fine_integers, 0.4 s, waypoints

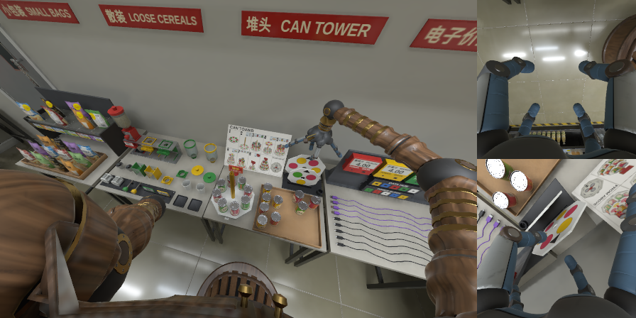R 813 -250 255, 0 -1 -100, 100 -3 0, 59, tips 0 -39 178, 146 0 158, 0 39 178, -146 0 158. L 79 782 27, 0 0 -100, 64 -77 0, 120, tips 0 70 179, 69 0 179, 0 -69 179, -69 0 179. Base. Camera 112 19 934, 63 15 -76, 23 -97 0
81338,-24988,25509,22555,21851,-124,5880,0,-3942,17830,14578,35,15757,-5,3898,17846,-14593,23,15759,7946,78197,2656,29495,10735,-53,12003,0,7019,17912,6944,1,17904,0,-6944,17905,-6942,2,17904,0,0,0

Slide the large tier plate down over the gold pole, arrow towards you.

81057,-25016,23841,22561,21853,-126,4950,0,-3397,17830,14586,36,15748,-5,3357,17854,-14551,25,15771,7951,78180,2677,29496,10735,-51,12062,0,7004,17911,6983,1,17907,0,-6979,17908,-6980,2,17907,-9,4,2
